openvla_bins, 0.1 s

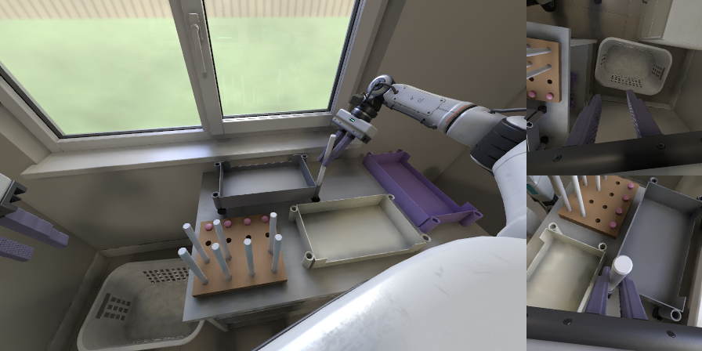R 211 -50 611, -50 75 42, -39 -64 66, 16. L -416 133 329, -2 66 75, -90 32 -30, 44. Base. Head -25 44. Camera 1369, 0 -72 -69

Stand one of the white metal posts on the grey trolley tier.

128 128 129 128 128 128 0 128 128 128 128 128 128 87 128 128 128 128 128
